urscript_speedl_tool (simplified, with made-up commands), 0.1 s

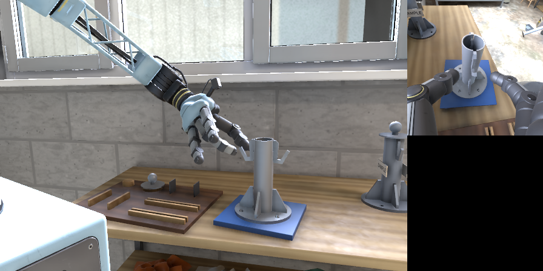R 75 166 763, 68 56 -48, -54 -8 -84, 54, tips 0 -40 176, 30 123 159, 0 37 178, -30 125 157. Camera 340, 0 18 98, 100 2 0

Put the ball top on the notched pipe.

speedl(in_tool([-0.028, -0.008, -0.135, -0.09, -0.17, 0.12]), a=5)
rq_move(164)
set_thumb([0.000, 0.000, 0.000])
set_index([0.000, 0.000, 0.000])
set_middle([0.000, 0.000, 0.000])
set_ring([0.000, 0.000, 0.000])
